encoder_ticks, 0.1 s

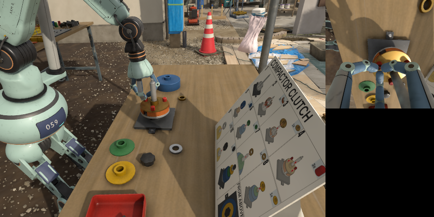R joints -16 20 107 -9 38 34, 453 123 85, 10 -2 -99, 98 -19 10, 8, tips 0 -12 132, 10 6 132, -10 6 132. Torso joints 216. Base. Camera 837 -500 480, -38 76 -52, 91 42 -6
1866,2279,3271,1949,2477,2430,8,0,-12,132,10,6,132,-10,6,132,216,0,0,2048

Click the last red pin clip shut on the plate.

1866,2288,3272,1947,2467,2432,8,0,-13,133,10,6,133,-10,6,133,216,0,0,2048
